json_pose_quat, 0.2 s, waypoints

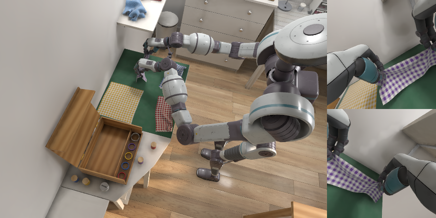R 786 -361 94, 39 2 -92, 92 4 39, 0, tips 21 49 152, 29 67 155, 6 62 153. L 777 -177 93, 38 1 -92, -92 -4 -38, 0, tips 24 -53 153, 29 -73 153, 6 -62 156. Base. Camera 440 741 1328, 7 -49 -87, -95 -29 9
{"right": {"position": [0.786, -0.361, 0.094], "rotation": [0.137, 0.679, 0.707, 0.144], "gripper": 0.000, "thumb": [0.021, 0.049, 0.152], "index": [0.029, 0.067, 0.155], "middle": [0.006, 0.062, 0.153]}, "left": {"position": [0.777, -0.177, 0.093], "rotation": [0.140, -0.708, 0.678, -0.137], "gripper": 0.000, "thumb": [0.024, -0.053, 0.153], "index": [0.029, -0.073, 0.153], "middle": [0.006, -0.062, 0.156]}, "base": [0.000, 0.000, 0.000]}

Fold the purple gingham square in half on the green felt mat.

{"right": {"position": [0.789, -0.361, 0.104], "rotation": [0.139, 0.679, 0.706, 0.147], "thumb": [0.022, 0.055, 0.150], "index": [0.029, 0.062, 0.153], "middle": [0.006, 0.061, 0.153]}, "left": {"position": [0.780, -0.177, 0.103], "rotation": [0.142, -0.707, 0.678, -0.140], "thumb": [0.023, -0.060, 0.150], "index": [0.029, -0.073, 0.154], "middle": [0.006, -0.057, 0.153]}}
